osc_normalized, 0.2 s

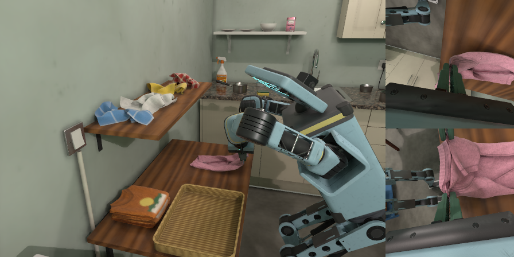R 366 -106 900, -9 48 -87, 100 5 -8, 4. L 380 28 897, -10 -49 -87, 100 -5 -9, 5. Base. Camera 321 1162 1491, 24 -90 -37, -97 -26 -1

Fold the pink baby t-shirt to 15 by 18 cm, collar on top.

[0.089, 0.000, 0.064, 0.034, -0.023, -0.012, 0.95, 0.087, 0.005, 0.064, -0.040, -0.027, 0.017, 0.92, 0.000, 0.000, 0.000]
